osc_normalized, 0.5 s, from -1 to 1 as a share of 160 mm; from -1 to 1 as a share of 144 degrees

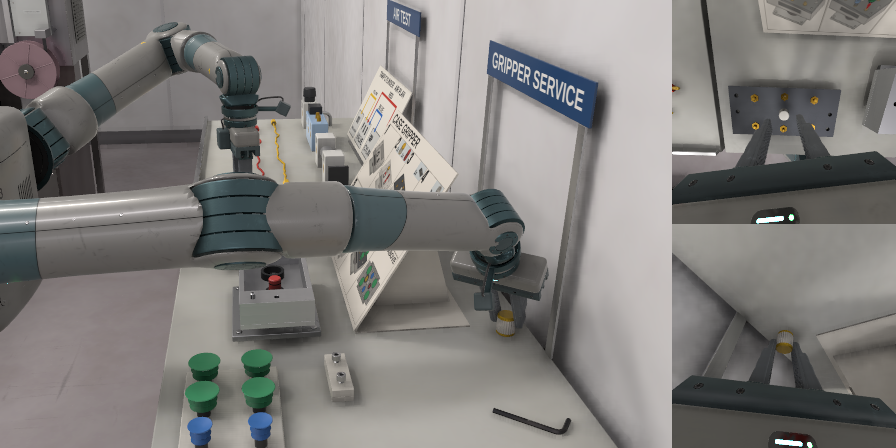R 897 -55 31, 31 48 -82, -84 54 0, 29. L 453 304 88, 0 0 -100, 27 -96 0, 46. Base. Camera 571 -1010 584, 5 92 -38, 100 -5 1

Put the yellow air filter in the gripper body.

[-0.294, -0.298, 0.379, -0.001, 0.003, 0.001, 0.71, -0.002, -0.001, 0.001, 0.000, 0.000, 0.000, 0.28, 0.000, 0.000, 0.000]
